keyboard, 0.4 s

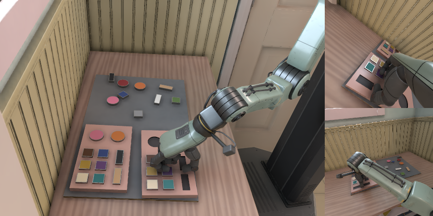R 97 681 514, 7 100 -1, -100 7 -4, 19, tips 22 29 129, 24 81 126, 8 52 89, -13 48 80. Camera 706, 6 65 75, 100 -9 0

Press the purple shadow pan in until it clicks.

> a1 r27 w2 z7 thumb 0 -2 0 index 0 6 3
